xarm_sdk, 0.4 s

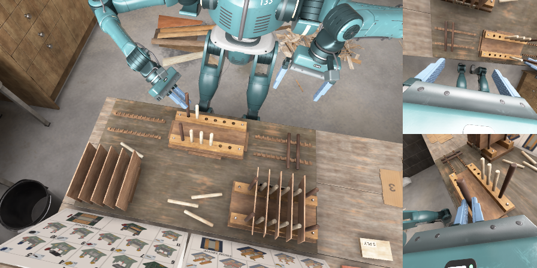R 439 -134 137, 25 78 -58, 95 -30 0, 11. L 412 195 287, 17 -13 -98, -4 -99 13, 110. Base. Camera 893 35 874, -43 -11 -90, -24 97 0
right.set_servo_cartesian([438.6, -134.1, 137.1, -179.6, -54.9, 72.1])
right.set_gripper_position(81)
left.set_servo_cartesian([412.0, 195.4, 286.6, 172.6, -10.2, -0.9])
left.set_gripper_position(850)
base.move(0.0, 0.0, 0.0)

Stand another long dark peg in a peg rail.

right.set_servo_cartesian([437.8, -134.0, 118.8, -180.5, -54.8, 72.8])
right.set_gripper_position(0)
left.set_servo_cartesian([412.1, 195.4, 286.5, 172.6, -10.2, -0.9])
